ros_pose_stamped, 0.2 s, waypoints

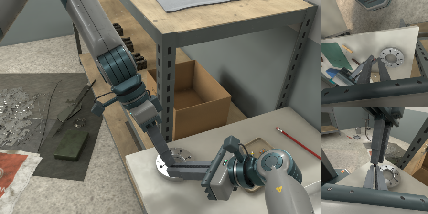R 500 178 919, -53 68 -50, 79 62 0, 7. L 490 199 945, 30 -39 -87, 7 92 -39, 22. Camera 280 -255 1518, 30 71 -63, 92 -39 0
right_pose: {position: {x: 0.4999, y: 0.1776, z: 0.9193}, orientation: {x: -0.380, y: -0.779, z: -0.219, w: 0.448}}
right_gripper: {position: 0.0067}
left_pose: {position: {x: 0.4896, y: 0.1990, z: 0.9454}, orientation: {x: 0.002, y: 0.967, z: -0.204, w: 0.156}}
left_gripper: {position: 0.0220}

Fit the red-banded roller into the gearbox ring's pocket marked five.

right_pose: {position: {x: 0.5000, y: 0.1775, z: 0.9191}, orientation: {x: -0.380, y: -0.779, z: -0.218, w: 0.449}}
right_gripper: {position: 0.0000}
left_pose: {position: {x: 0.4924, y: 0.1969, z: 0.9408}, orientation: {x: 0.002, y: 0.966, z: -0.204, w: 0.158}}
